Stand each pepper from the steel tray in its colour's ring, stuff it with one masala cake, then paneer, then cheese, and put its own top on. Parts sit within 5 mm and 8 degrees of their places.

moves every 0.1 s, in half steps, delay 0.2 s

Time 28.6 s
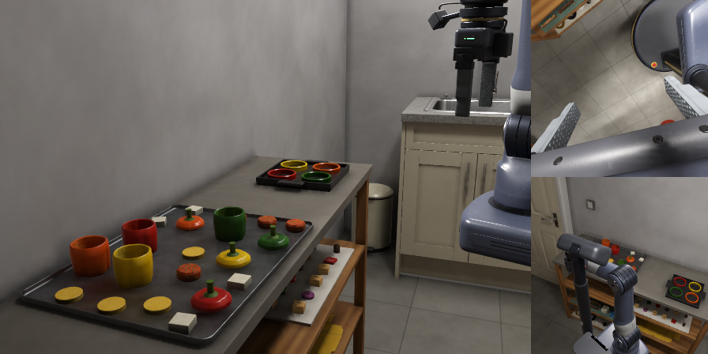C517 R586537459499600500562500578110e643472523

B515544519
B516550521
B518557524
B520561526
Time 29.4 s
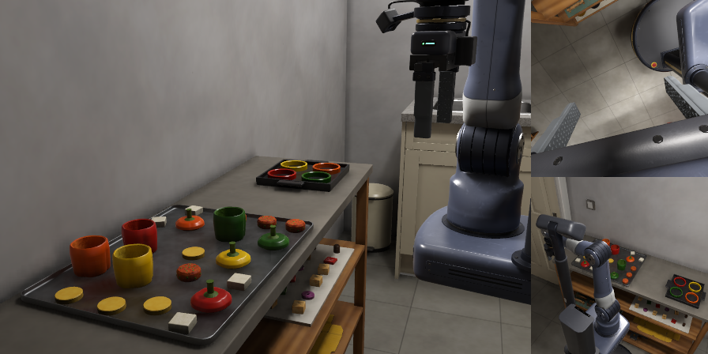C517 R557537421500600500551500586110e608472494

B519558525
B518555523
B516549521
B513540517
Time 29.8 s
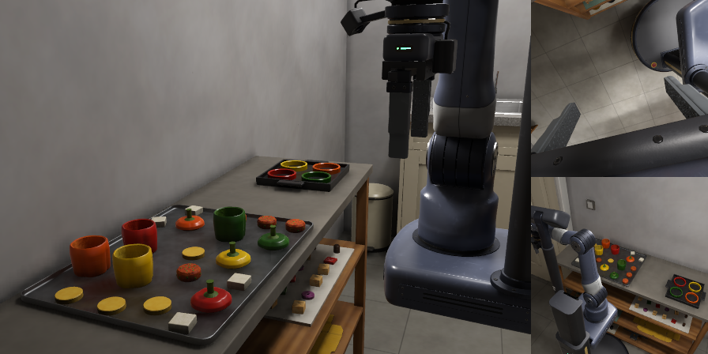C517 R543537398500600500544500590110e587472474

B511532514
B508524510
B505515506
hold
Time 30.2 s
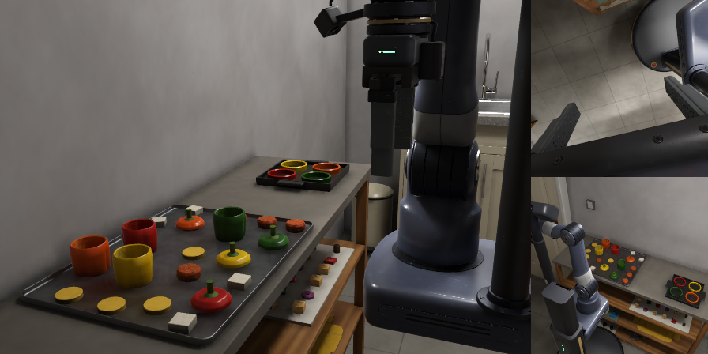C517 R534537382500600500540500592110e574472459

hold
B500500500
E490501
E465503
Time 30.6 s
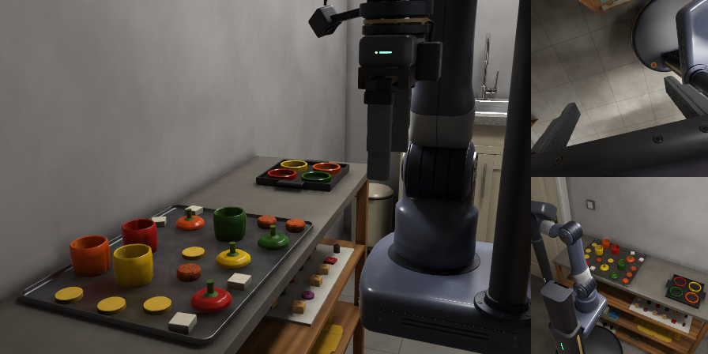C517 R533537380500600500539500592110e572472456

E436505
E416507
E417507
E439505
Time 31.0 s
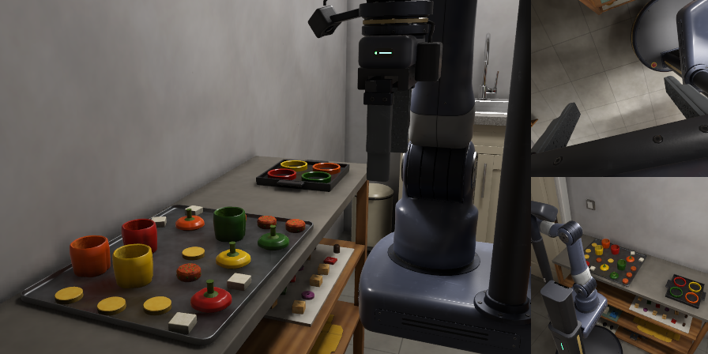C517 R533537379500600500539500592110e571472456

hold
hold
hold
hold
